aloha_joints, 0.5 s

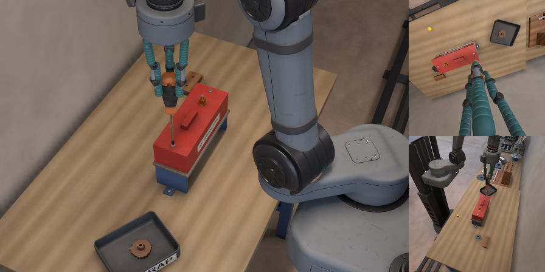R joints -37 58 7 100 -25 87 111, 470 -10 314, 0 0 -100, -39 92 0, 31. Torso joints 803. Base. Camera 70 694 1059, 28 -61 -74, -91 -42 0
[-0.650, 1.005, 0.121, 1.738, -0.442, 1.522, 1.943, 0.24, 0.803, 0.000, 0.000, 0.000]

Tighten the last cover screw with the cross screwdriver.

[-0.557, 0.885, 0.077, 1.792, -0.436, 1.506, 0.797, 0.15, 0.803, 0.000, 0.000, 0.000]
